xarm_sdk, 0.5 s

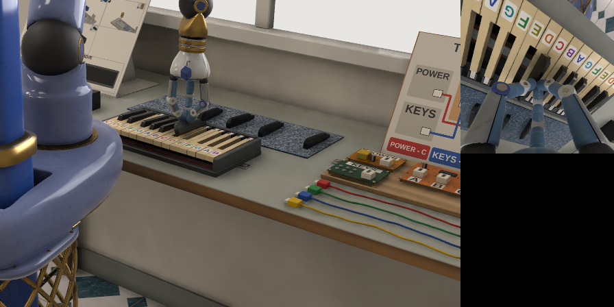R 383 -137 73, -9 2 -100, 25 97 0, 0, tips 0 -10 144, 5 5 146, -5 5 146. Base. Camera -1140 -750 611, 89 29 -35, 33 -94 5
arm.set_servo_cartesian([382.8, -137.2, 73.2, -179.7, -5.1, 165.7])
arm.set_gripper_position(0)
arm.move_thumb(0.0, -10.3, 143.9)
arm.move_index(4.7, 4.5, 146.1)
arm.move_middle(-5.1, 4.7, 145.8)
base.move(0.0, 0.0, 0.0)

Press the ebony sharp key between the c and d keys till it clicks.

arm.set_servo_cartesian([382.9, -137.0, 75.7, -179.7, -6.7, 165.7])
arm.set_gripper_position(3)
arm.move_thumb(0.0, -9.7, 144.2)
arm.move_index(-0.8, -0.8, 142.5)
arm.move_middle(0.6, -0.6, 142.1)
base.move(0.1, 0.0, 0.0)
